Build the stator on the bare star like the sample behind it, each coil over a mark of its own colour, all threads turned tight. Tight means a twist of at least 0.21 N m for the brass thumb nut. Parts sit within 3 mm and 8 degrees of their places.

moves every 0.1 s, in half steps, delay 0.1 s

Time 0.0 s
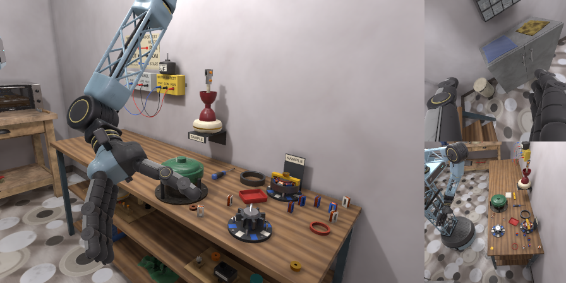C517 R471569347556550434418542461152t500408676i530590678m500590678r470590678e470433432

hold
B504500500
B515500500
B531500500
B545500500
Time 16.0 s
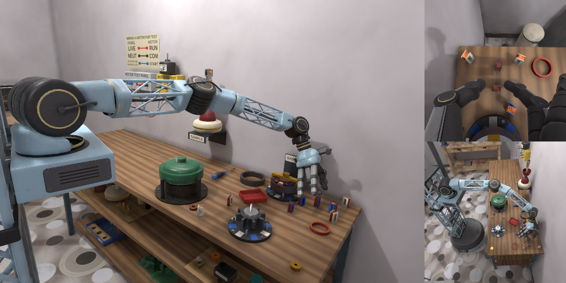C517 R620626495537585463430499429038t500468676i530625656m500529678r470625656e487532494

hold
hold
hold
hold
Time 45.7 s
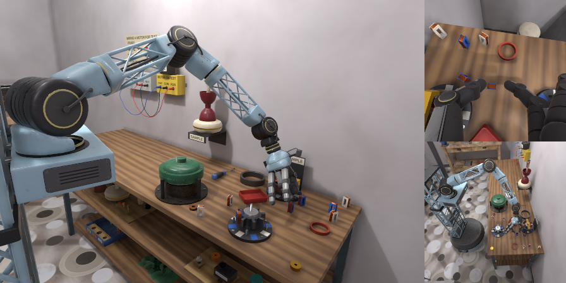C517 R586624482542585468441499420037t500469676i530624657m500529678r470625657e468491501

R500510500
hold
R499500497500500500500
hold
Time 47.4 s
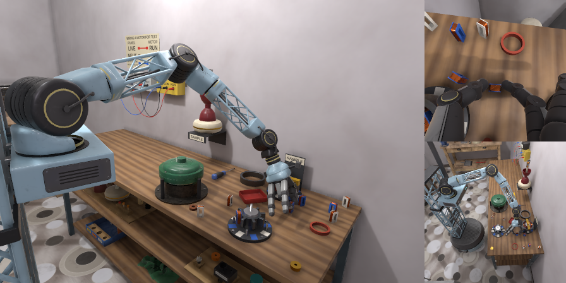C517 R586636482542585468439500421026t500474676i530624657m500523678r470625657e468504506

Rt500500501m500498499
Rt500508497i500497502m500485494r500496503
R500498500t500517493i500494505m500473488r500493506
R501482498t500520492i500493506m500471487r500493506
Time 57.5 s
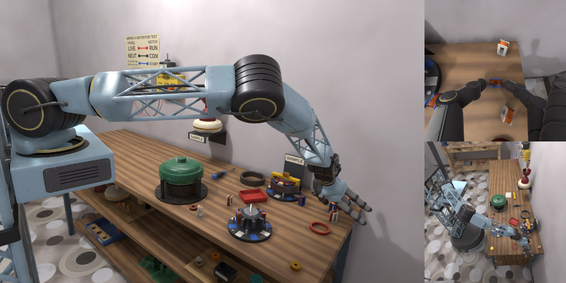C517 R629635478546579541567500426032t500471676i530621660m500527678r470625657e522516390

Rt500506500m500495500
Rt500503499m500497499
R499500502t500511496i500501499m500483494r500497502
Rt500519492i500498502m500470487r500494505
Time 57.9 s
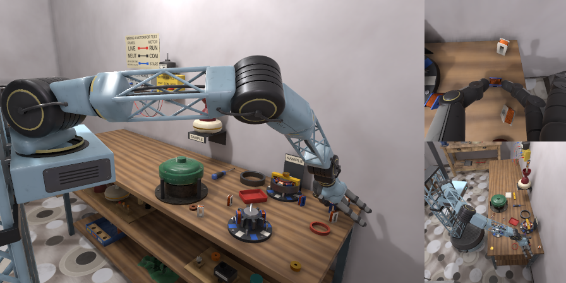C517 R629636478546579541567500426023t500476676i530621660m500522678r470624657e522516390

R498498499500498500500t500522490i500494505m500467484r500493506
R491484497498494499500t500521491i500492506m500468485r500492506
R479472488497488501500t500520492i500492506m500470486r500492506
R453464476496482505500i500494504r500492506e485486427
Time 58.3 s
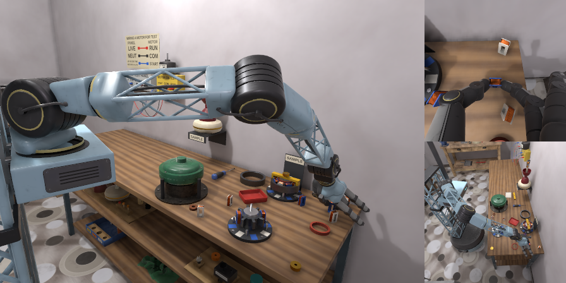C517 R627634478545579542569499427019t500478675i530614666m500520677r470615665e522516389

R429466461497476508500i500495503m500470487r500492505e481492402
R414472454497474508500t500519493i500495503m500471487r500492505e473490393
R409480452500476506500i500494503r500493504e469492394
R410484448501476503500i500494503r500493504e466494397
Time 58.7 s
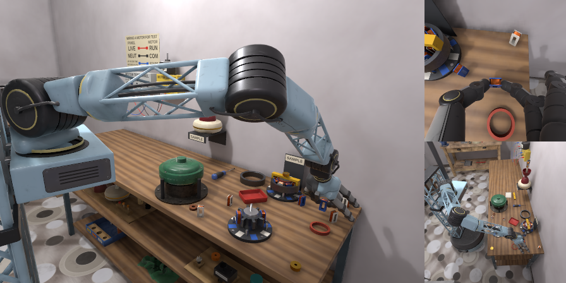C517 R613628470535582546579500439019t500478675i530607671m500520677r470606671e519512373

R411484444501474498500t500518493i500494503r500494503e459490397
R413486440501472498500i500494503m500472488r500495502e454502393
R413492440501472498500e452520393
R413502438501470498500i500495502r500496502
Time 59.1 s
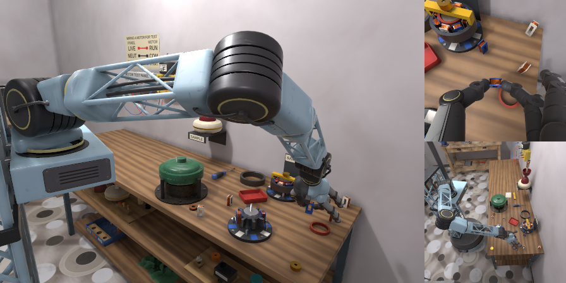C517 R595626459528581551588499453020t500478675i530599675m500520677r470598675e511509353

R413504440501468498500t500517493
R411502444497468501500m500473488r500497501e451532415
R413498447494470506500e454522429
R412490449491470508500e457506441
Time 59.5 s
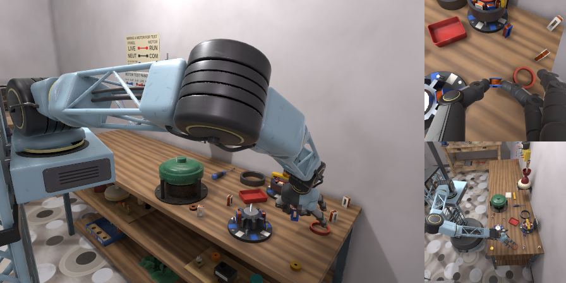C517 R577626447518582554596497473020t500477675i530595676m500520677r470594676e501513334

R411482450489468507500e461492453
R411478452488468504500e460478457
R410480454487468502500e465474467
R407496462492470499500e465482467
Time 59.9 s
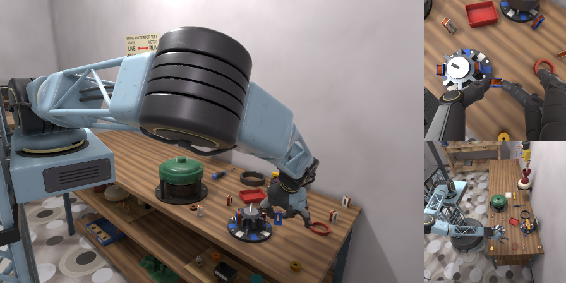C517 R559623438505586550600498493020t500477675i530595676m500520677r470594676e493511324

R408514473496476499500e466496465
R425528485502486501500
R451526494506494502500
R477518499505498504500
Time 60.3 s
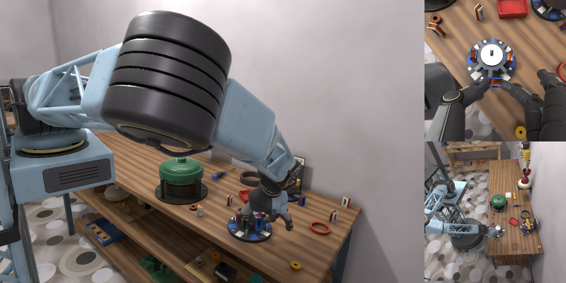C517 R543626433499587549600497507020t500477675i530595676m500520677r470594676e486509317

hold
hold
hold
hold
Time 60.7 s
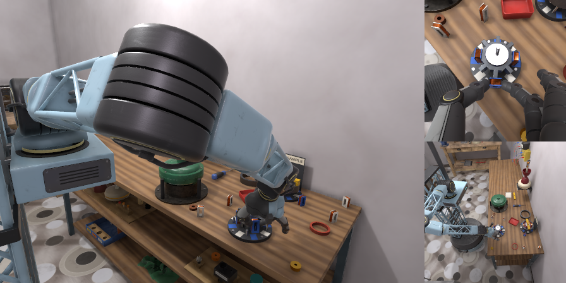C517 R541628432498587550600498507020t500477675i530595676m500520677r470594676e484512315

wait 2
R499500502500502500500
R497500501503504499500
R497500503503504499500
R499500504
R499500508
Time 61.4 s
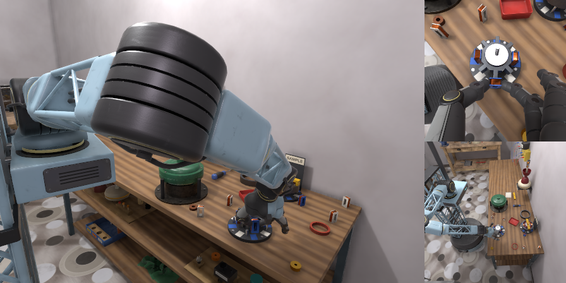C517 R541628433499586551600498505020t500477675i530595676m500520677r470594676e484512315

R499502508
R499506504502500501500
R499510502504500501500
R500510500510500501500
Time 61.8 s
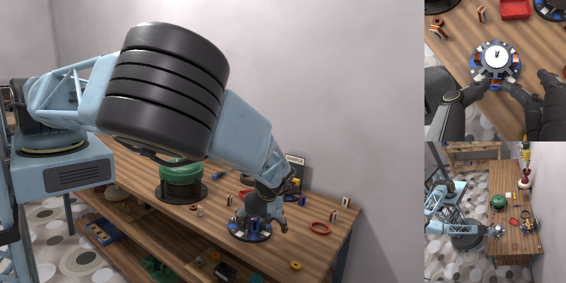C517 R541628434499586551600498505020t500478675i530595676m500520677r470594676e485512316

R500506500515500501500e476560471
R500502500519500500500
R499500502521500501500
R499498502515500501500
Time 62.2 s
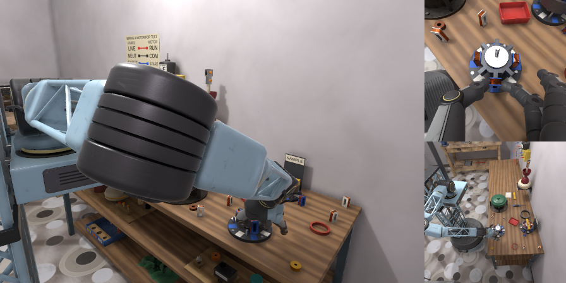C517 R541630434498582557600498505020t500478675i530595676m500520677r470594676e481522310

R499498502
hold
hold
hold
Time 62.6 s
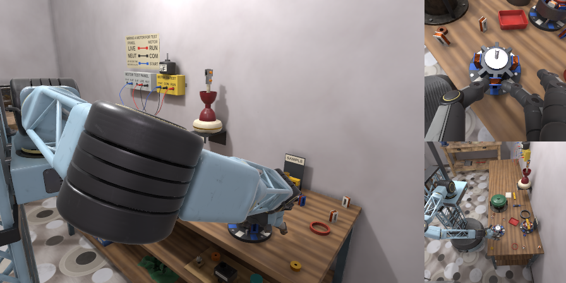C517 R541630434498577563600498505020t500477675i530595676m500520677r470594676e478529308

R498496506
R498496512
R499496516
R499496515
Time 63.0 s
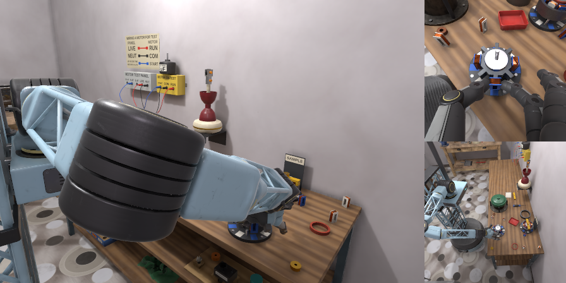C517 R541630435498577563600498505020t500477675i530595676m500520677r470594676e478528308

R499496510
hold
hold
Rt500513495m500479491
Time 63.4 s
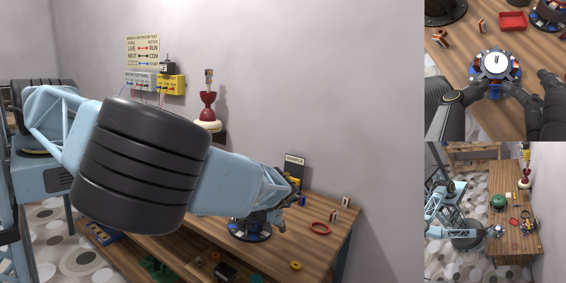C517 R541630437498577563600498505020t500477675i530595676m500520677r470594676e480528309

R499496504t500504499m500492498
Rt500499500m500500501
Rm500501500
Rt500499500
R497496501m500500499
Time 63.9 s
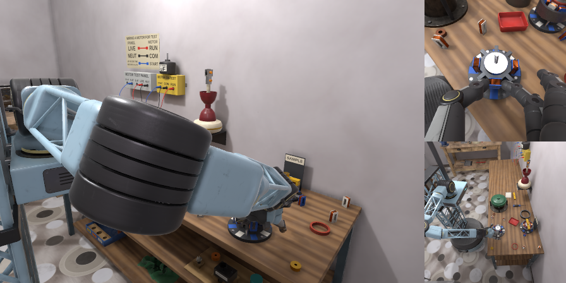C517 R541630437498577563600498505022t500476675i530595676m500522678r470594676e480528309

Rt500496500m500502499
Rt500492500i500510495m500506500r500510495
Rt500490500i500517491m500507500r500517491
Rt500488501i500517490m500506501r500517491
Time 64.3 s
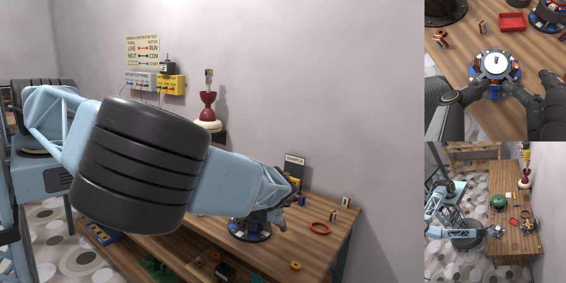C517 R541630437498577563600498505026t500475674i530600674m500524677r470600674e480528309

Rt500488502i500516489m500507501r500516490
R497502503t500487503i500513490m500508502r500514490
R497502503t500486503i500510492m500509502r500510492
Rt500486503m500510502r500506495
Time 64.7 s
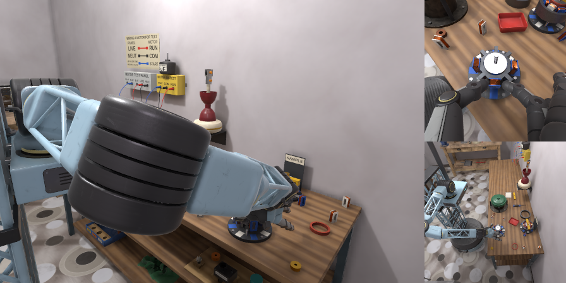C517 R541629437498577564600498505028t500473674i530618662m500525677r470618663e480527309

Rt500485504m500511503
Rt500484504i500502499m500512503
R494498504t500484504m500512503r500501499e499504496
R494480506t500484504m500513503e498492499
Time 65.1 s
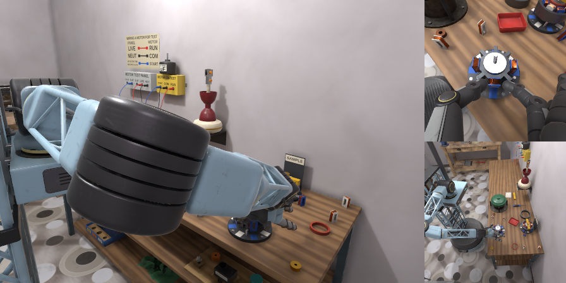C517 R541629437499577564600498505031t500471675i530625657m500526677r470624658e479527309

R491456508498494499500t500483504m500513503e498474499
R484440516490476499500t500485503e518458517
R479438518482456498500t500502499m500497499r500502498e538450536
R478452522478444497500t500510498m500492498e556454557
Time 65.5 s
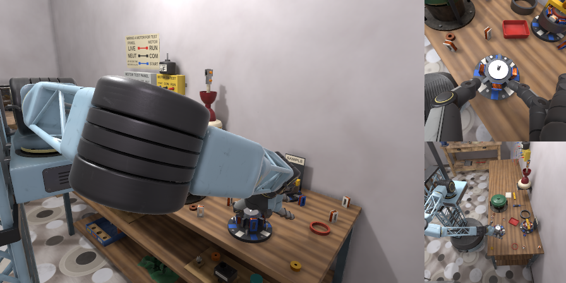C517 R539622438495579561599497511058t500457678i530625657m500538680r470623658e480523310

R474466525479440495500t500511498e560458565
R470480526478438490500e558460566
R471486524479438488500m500498500e558462573
R471490524479440487500e552464571
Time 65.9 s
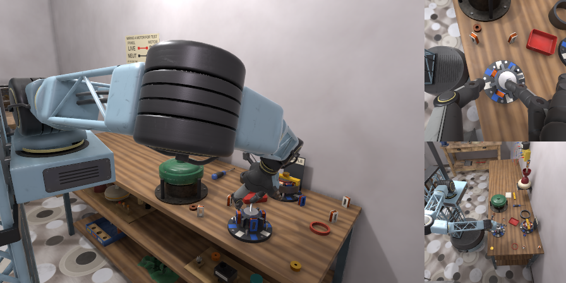C517 R534614443478587543587497550041t500466676i530625657m500531678r470623659e491514321

R470492526482440485500
R468496525484440484500
R468496525485440482500e535460565
R466498524488440479500e529466558
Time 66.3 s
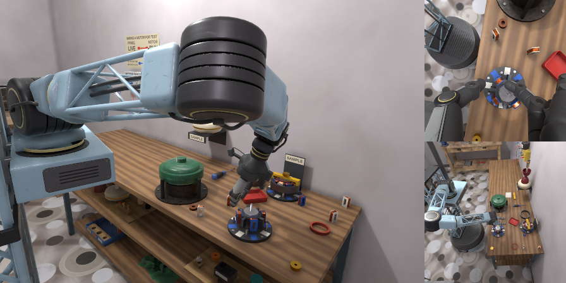C517 R527613448474594521558498581039t500467676i530625657m500530678r470623659e500507335

R466498524491440478500e523468550
R464500524493442478500e519468544
R465500522495442477500e515470543
R465502522498442476500e510478531
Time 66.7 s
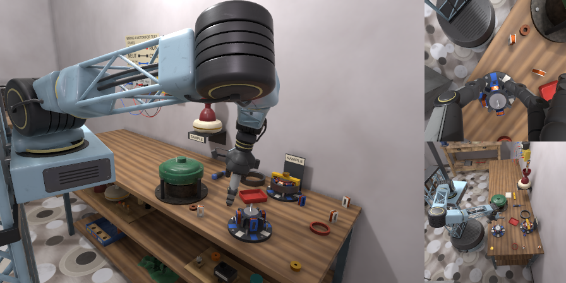C517 R521613452483598505520499598039t500468676i530625657m500530678r470623659e505500346

R463504521500440477500
R463510521503440478500
R464512519506440477500e502490511
R464514517510442478500e499500497
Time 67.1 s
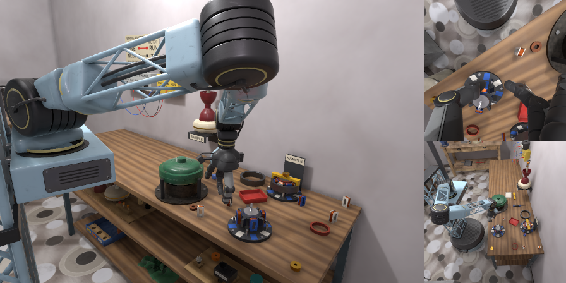C517 R513614457501600501472499596039t500468676i530625657m500530678r470623659e507495352

R464514517511442480500e499506491
R466518518513442481500e497512484
R466520518515442482500e495520479
R467522516519442483500e490526469
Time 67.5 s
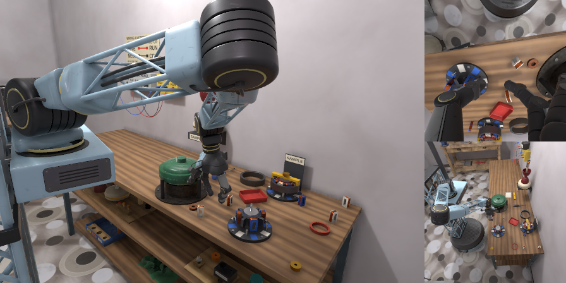C517 R506618461513598511436500577039t500468676i530625657m500530678r470623659e507496352

R467522516520440486500e486530459
R469524517521440488500e484532454
R470526515522442491500e481532456
R471528516524442491500e481526457
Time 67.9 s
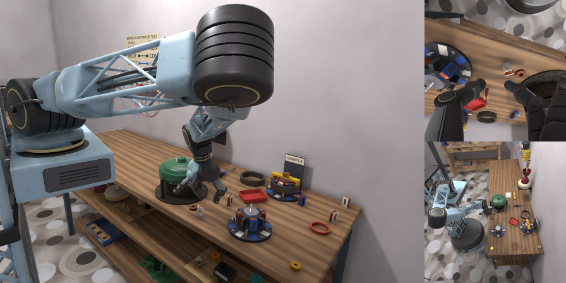C517 R500622464515595527412500548039t500468676i530625657m500530678r470623659e505502345

R471528516523444493500e485514470
R476522513520454496500e491502484
R485516507513468500500e496494494
R492508504506482500500e499494497
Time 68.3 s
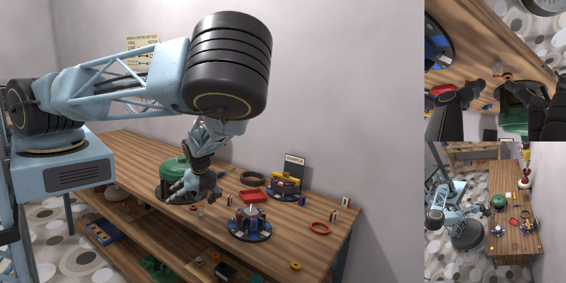C517 R494627468505588547400501509039t500468676i530625657m500530678r470623659e502505339

Re500498500
hold
hold
hold
R499510497
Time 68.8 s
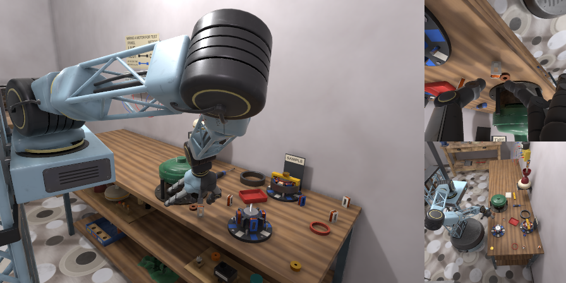C517 R494628469502588548400501503039t500468676i530625657m500530678r470623659e502504339

R497520497
R497530497
R498534499t500503500m500498500r500502498
R500528500t500506500m500494500
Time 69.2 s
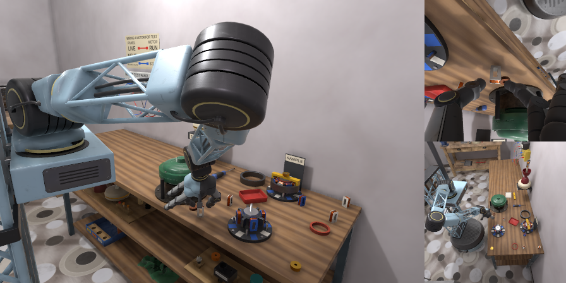C517 R493633468502588548400500504039t500468676i530625657m500530678r470623659e503508339

R500516500
R501506498t500506500m500494500
R500502500t500506500m500494500
Rt500503499m500495499
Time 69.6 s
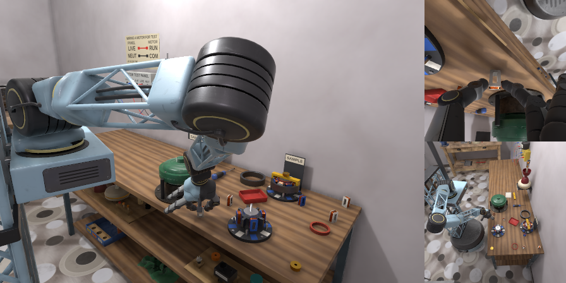C517 R493636468502588548400500504026t500474676i530625657m500523678r470622659e503513338

R500500500t500510496i500496503m500484494r500499500
Rt500517493i500493506m500475489r500496503
R501498498i500493506r500493506
R504484495499504502500i500492506m500476490r500494504
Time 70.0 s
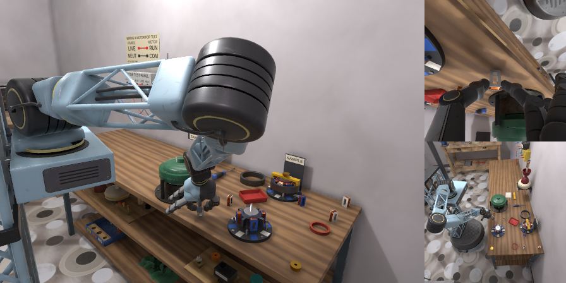C517 R493636468502588548400501504020t500477675i530620661m500520678r470616665e503513338

R513466487499508502500t500516494i500492506m500475489r500495503
R528444474497518501500i500492506r500496503
R541432459496526501500i500492505r500492505e460426469
R552430448493532502500i500492505r500493504e452422467
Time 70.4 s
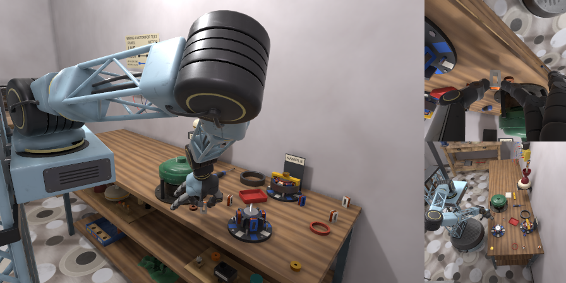C517 R496630465504588547400500510020t500477675i530612667m500520677r470610668e501505336

R557436444493536502500i500493504r500497502
R565454440492540504500i500493504r500497501
R569470435492542504500e460458476
R574486432492544506500e468476476
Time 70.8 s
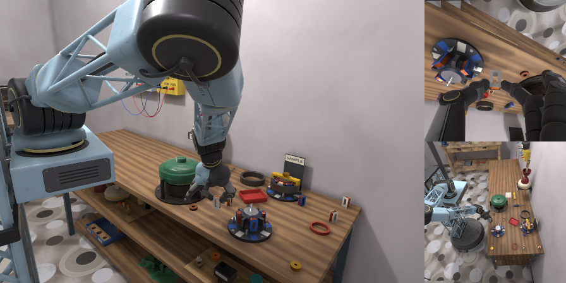C517 R510616452515591540407499538020t500477675i530601674m500520677r470603673e491490330

R572500432492544506500i500497501r500496502e477492480
R564528442492538504500r500495502e495522484
R548556457495528502500i500497501r500495502e511550487
R527564476497516501500i500497501r500496502e518560491
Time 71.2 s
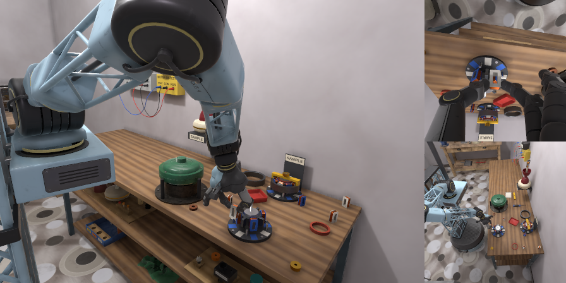C517 R523619439521593530422498562020t500477675i530598675m500520677r470597675e486488326

R510552491498508499500e516552495
R498530499
hold
hold
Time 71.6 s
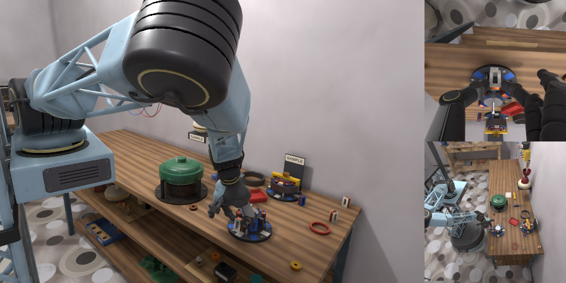C517 R526628437523593528425498566020t500477675i530595676m500520677r470595677e489498324

hold
hold
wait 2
R507500504501500503500
R513502511501502503500
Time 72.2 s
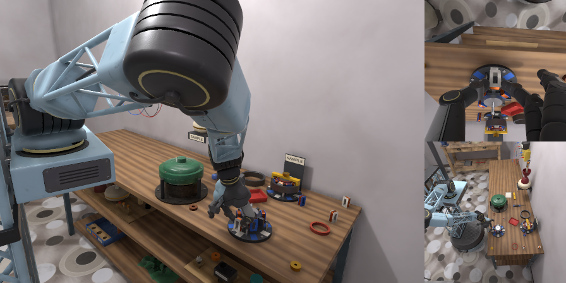C517 R526628437523593528425498566020t500477675i530595676m500520677r470595677e489499324

R515502512
R509502510499500502500
R505500504
R503502503500500500500
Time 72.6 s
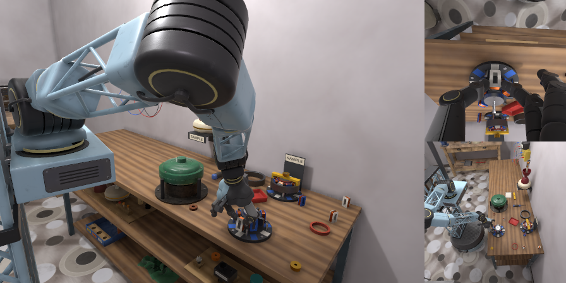C517 R528628439521594528425497567020t500477675i530595676m500520677r470595677e491498327

R501506503503500499500
R501510503503500497500
R502510501506500494500
R502508501512500489500
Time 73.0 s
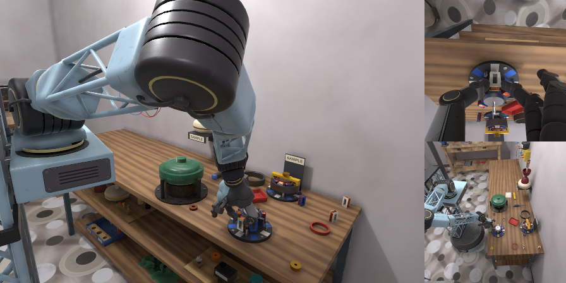C517 R529629440522593530425497567020t500477675i530595676m500520677r470595677e492500326

R502506501515500486500t500516494m500474489
R501504503515500486500
R501504503510500491500t500517494m500473488
hold
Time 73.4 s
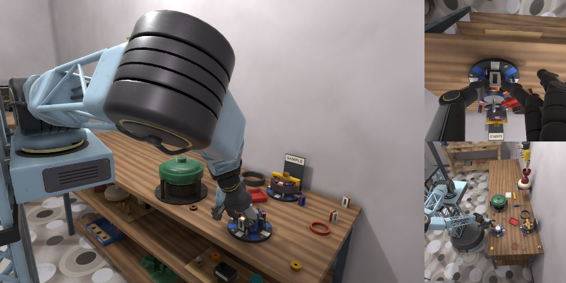C517 R529630440530588538425497566020t500477675i530595676m500520677r470595677e486509318

hold
R501502503t500513496m500479492
Rt500504499m500493498
Rt500499500m500500501
Rm500501500
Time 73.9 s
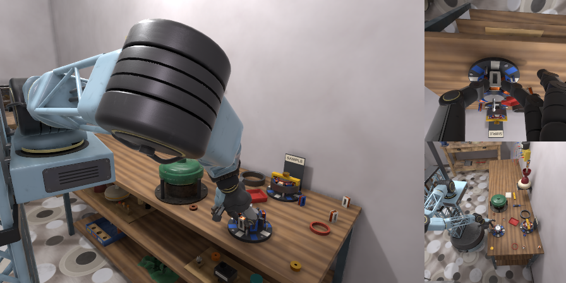C517 R529630440531587539425497566020t500477675i530595676m500521677r470595677e485511316

Rt500499500
Rt500499500m500500499
Rt500496500m500502499
R500498500t500497500i500502499r500502499
R499492497t500493500i500505497m500505500r500506497
R496488494t500496501i500530481m500502501r500530480e490494492
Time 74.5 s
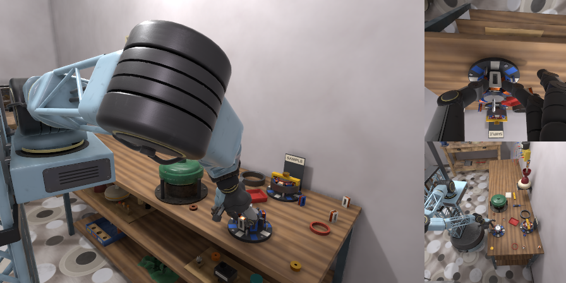C517 R529630440531587538425497566025t500475675i530595676m500524677r470595677e485511316

R491492490499498497500t500501500i500526483m500496499r500527483
R486502485t500510498i500513492m500486496r500513491
R486512485497500497500t500499501i500507494m500500501r500507494
R487518487t500500501m500501502
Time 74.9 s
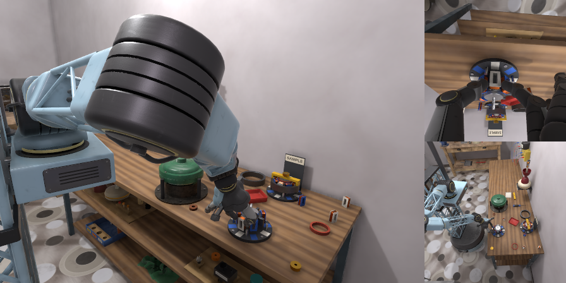C517 R527628438531587538424498566023t500475675i530621660m500521676r470620661e483511314

hold
R497504497t500509497i500500499m500486495r500498502
Rt500500501i500503497m500499500r500501500
Rt500502501m500500501
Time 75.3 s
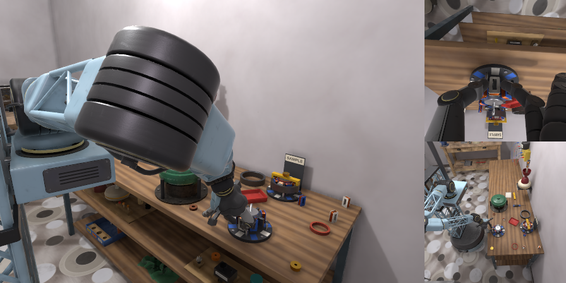C517 R526631436532587537425500566023t500475675i530622660m500521678r470624657e482513313

Rt500499501i500505496m500501501r500500499
Rt500508498i500501499m500488496r500497502
Rt500502500i500504497m500501500r500502498
R503500503t500504499i500502498m500496499r500504497
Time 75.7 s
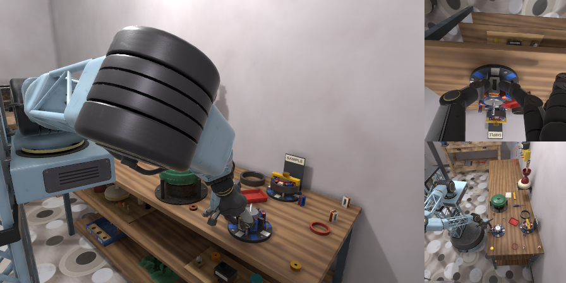C517 R526631436532587537425500566013t500478675i530622659m500514676r470620661e482513313

R509500510t500499501i500502498m500507503
R512500515i500501499r500504496
R514500515i500503497
R511500512
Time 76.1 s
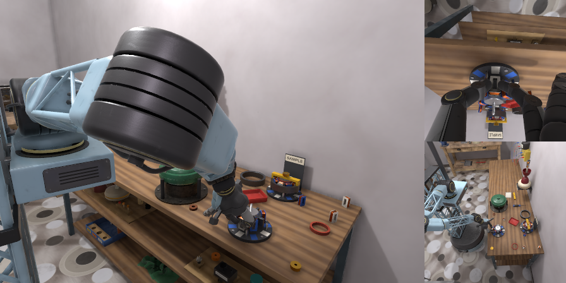C517 R527631438532587537425500566013t500480675i530622659m500517678r470623658e483513314

R509500510
R506500506
Ri500504496
hold
